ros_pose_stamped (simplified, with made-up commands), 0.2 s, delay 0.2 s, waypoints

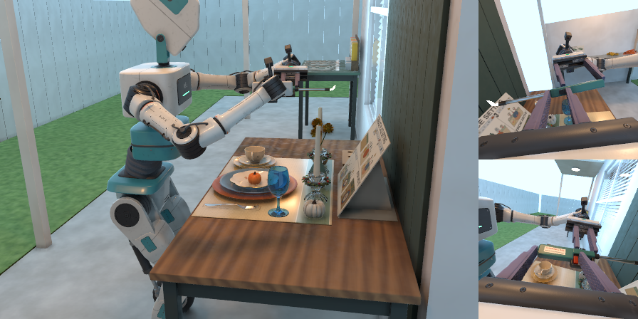R 479 -82 392, -12 97 -19, 99 12 0, 97. L 546 -27 393, 1 -98 -22, -100 -2 1, 36. Base. Camera 611 -1765 679, -14 94 -31, 99 14 -3
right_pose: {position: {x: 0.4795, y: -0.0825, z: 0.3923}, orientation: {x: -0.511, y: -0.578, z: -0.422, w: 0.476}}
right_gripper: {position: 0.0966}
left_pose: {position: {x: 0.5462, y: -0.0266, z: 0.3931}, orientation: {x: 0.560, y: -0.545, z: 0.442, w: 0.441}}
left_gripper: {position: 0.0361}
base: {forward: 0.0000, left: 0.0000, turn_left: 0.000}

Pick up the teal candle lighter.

right_pose: {position: {x: 0.4833, y: -0.0825, z: 0.3917}, orientation: {x: -0.517, y: -0.575, z: -0.424, w: 0.471}}
right_gripper: {position: 0.0866}
left_pose: {position: {x: 0.5410, y: -0.0288, z: 0.3934}, orientation: {x: 0.558, y: -0.546, z: 0.438, w: 0.446}}
left_gripper: {position: 0.0601}
